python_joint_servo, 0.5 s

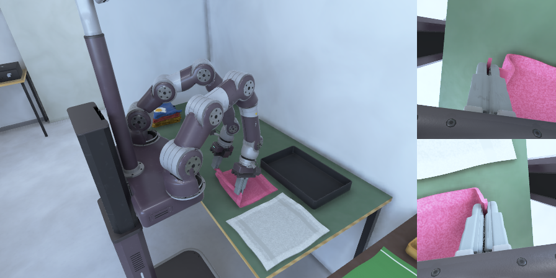R joints -12 43 21 105 0 35 -75, 316 -136 857, -40 -8 -91, -92 7 39, 6. L joints -25 48 12 104 0 39 -69, 329 64 867, -35 16 -92, 93 -3 -36, 3. Torso joints 745. Base. Camera -184 -806 1629, 42 75 -52, 85 -53 -7
right.servo_j([-0.205, 0.756, 0.365, 1.837, 0.001, 0.603, -1.310])
right.gripper.move(0.006)
left.servo_j([-0.435, 0.840, 0.204, 1.821, 0.001, 0.673, -1.196])
left.gripper.move(0.003)
torso.move(0.745)
base.move(0.000, 0.000, 0.000)

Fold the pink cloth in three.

right.servo_j([-0.198, 0.835, 0.323, 1.738, -0.005, 0.743, -1.312])
right.gripper.move(0.000)
left.servo_j([-0.427, 0.913, 0.168, 1.724, -0.005, 0.810, -1.198])
left.gripper.move(0.000)
